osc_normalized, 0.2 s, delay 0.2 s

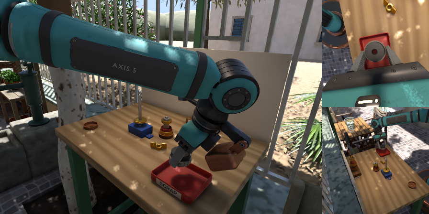R 607 -172 77, -17 40 -90, 92 40 1, 58. Camera 369 -516 366, 42 84 -35, 90 -45 2

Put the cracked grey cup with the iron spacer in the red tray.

[-0.001, 0.001, -0.007, 0.000, 0.000, 0.000, 0.15]
